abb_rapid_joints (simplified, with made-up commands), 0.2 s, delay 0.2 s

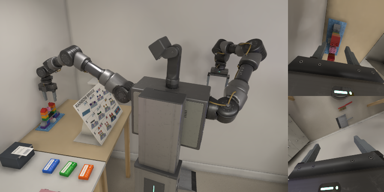R joints 130 18 -122 87 -74 38 153, 563 -204 278, 0 0 -100, 0 100 0, 110. L joints -1 120 -77 63 -17 56 -86, 113 876 165, 0 0 -100, 21 -98 0, 60. Torso joints 671. Base. Camera -829 -187 833, 84 32 -45, 36 -93 1
T_ROB_R: MoveAbsJ [129.6,18.5,-122.3,87.3,-74.4,38.0,153.3], v10, fine, tool0;
T_ROB_R: g_MoveTo 110.0;
T_ROB_L: MoveAbsJ [-1.5,119.7,-77.1,63.2,-17.5,55.8,-85.9], v10, fine, tool0;
T_ROB_L: g_MoveTo 59.6;
Set_torso [670.6];
Set_base [0.0,0.0,0.0];

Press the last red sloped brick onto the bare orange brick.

T_ROB_L: MoveAbsJ [4.1,134.6,-77.4,82.1,-21.4,52.1,-85.9], v400, fine, tool0;
